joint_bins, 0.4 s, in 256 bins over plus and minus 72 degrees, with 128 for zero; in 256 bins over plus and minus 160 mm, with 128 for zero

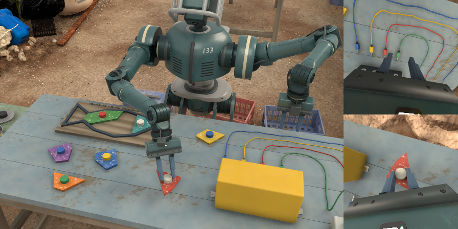R joints 87 5 -79 58 -108 71 22, 645 37 86, 41 25 -88, 51 -86 0, 28. L joints -10 116 16 106 -63 87 -159, 378 410 166, 0 0 -100, 0 100 0, 44. Torso joints 286. Base. Camera 1480 287 980, -77 -22 -59, -27 96 -1

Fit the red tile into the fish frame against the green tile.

129 158 125 181 115 149 190 0 128 128 128 128 128 128 128 101 128 128 128 128
